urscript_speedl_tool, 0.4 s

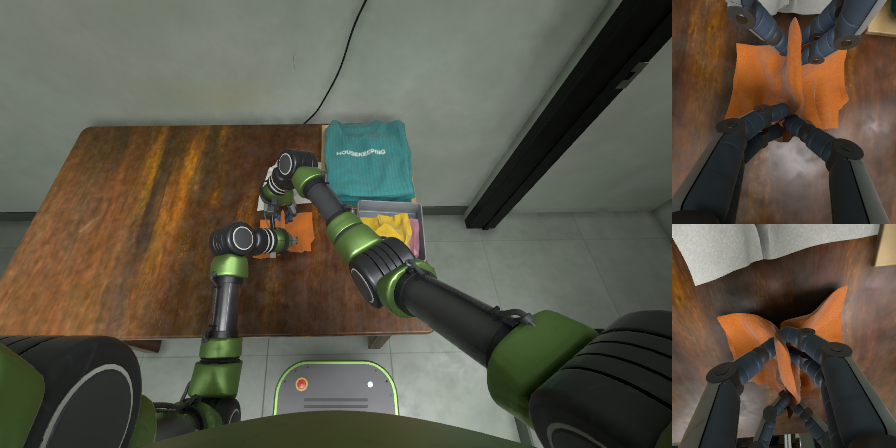R -157 796 480, 2 100 -4, 100 -2 2, 0, tips 0 -11 146, 12 5 148, -12 6 148. L -159 790 395, -4 90 44, 100 3 3, 0, tips 0 9 144, 12 -3 146, -12 -5 145. Base. Head 0 60. Camera 859, 0 87 50, 100 0 0

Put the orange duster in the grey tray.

speedl(in_tool([-0.001, 0.001, -0.005, 0.00, 0.02, 0.00]), a=5) # right
rq_move(255) # right
set_thumb([0.000, 0.000, 0.000]) # right
set_index([0.000, 0.000, 0.000]) # right
set_middle([0.000, 0.000, 0.000]) # right
speedl(in_tool([0.003, 0.000, -0.007, 0.00, 0.00, 0.00]), a=5) # left
rq_move(255) # left
set_thumb([0.000, 0.000, 0.000]) # left
set_index([0.000, 0.000, 0.000]) # left
set_middle([0.000, 0.000, 0.000]) # left
set_base([0.000, 0.000, 0.000])
set_head([0.00, 0.00])
